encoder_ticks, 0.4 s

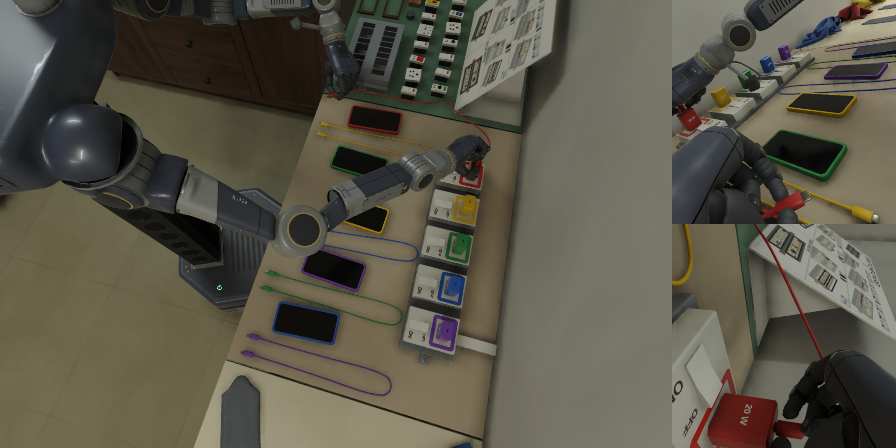R joints 17 64 -82 38 56 -7 -48, 794 -126 90, 77 -27 -58, 41 90 13, 7, tips 17 31 106, 18 63 108, 6 44 71, -10 40 63, -22 40 56. L joints 57 47 -73 78 98 -77 -52, 464 143 91, -21 -37 -91, -41 87 -26, 1, tips 19 -34 106, 19 -55 108, 7 -45 62, -10 -43 55, -22 -42 51. Torso joints 577. Base. Camera 395 -548 920, 2 36 -93, 99 -14 -4
2240,2775,1114,2481,2681,1969,1499,7,17,31,106,18,63,108,6,44,71,-10,40,63,-22,40,56,2698,2586,1217,2941,3160,1171,1458,1,19,-34,106,19,-55,108,7,-45,62,-10,-43,55,-22,-42,51,577,0,0,2048

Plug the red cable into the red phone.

2208,2695,1349,2526,2309,1891,1532,3,18,35,107,19,59,108,6,44,74,-10,40,66,-21,39,60,2699,2586,1217,2941,3159,1171,1458,0,19,-44,101,22,-43,100,7,-45,62,-10,-44,55,-22,-42,50,577,0,0,2048
